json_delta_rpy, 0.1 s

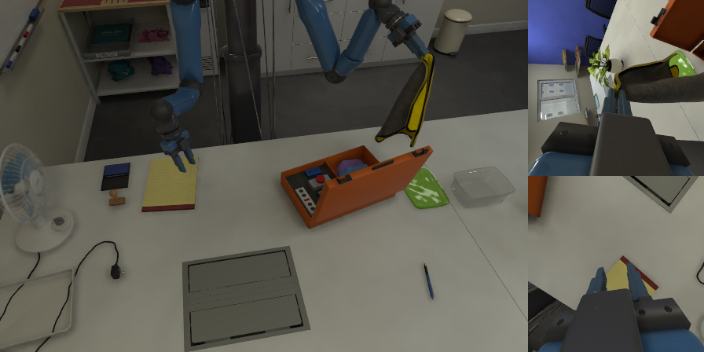R 487 -285 234, 22 22 -95, 71 -70 0, 39. L 423 545 556, 71 50 -50, -40 -29 -87, 6. Base. Camera 1443 -162 1182, -67 11 -74, 17 99 0

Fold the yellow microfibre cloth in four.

{"right": {"position": {"x": 0.6, "y": 0.4, "z": 0.8}, "rotation": {"roll": 0.2, "pitch": -0.3, "yaw": 0.2}}, "left": {"position": {"x": 3.8, "y": -5.0, "z": 0.2}, "rotation": {"roll": 0.0, "pitch": 0.0, "yaw": -0.5}, "grip": 0.08}}
